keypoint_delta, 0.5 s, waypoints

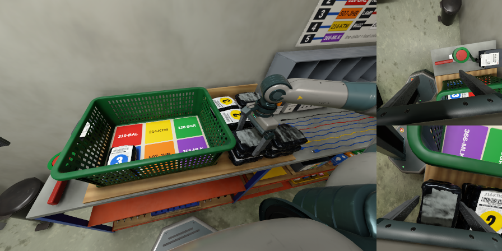R 269 459 351, 0 100 0, -22 0 97, 128. L -534 300 151, 0 100 0, -20 0 98, 128. Base. Head -18 46. Camera 595, 0 72 70, 100 0 0

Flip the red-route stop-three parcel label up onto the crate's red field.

R499506499491500540509499463 L500500500500501499498500499 B500500500 E501500
